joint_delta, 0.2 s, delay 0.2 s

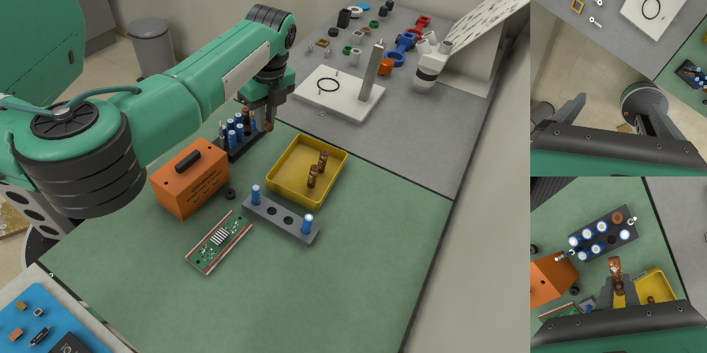R joints 94 12 -94 85 -86 87 -65, 594 39 101, -1 0 -100, 66 75 -1, 17. L joints 120 70 -94 109 109 -110 42, 479 403 305, 0 0 -100, 0 -100 0, 110. Torso joints 528. Camera 686 -494 582, -10 62 -78, 98 19 3

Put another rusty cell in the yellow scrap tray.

R508528481467507487753492 L500500500500500499500500
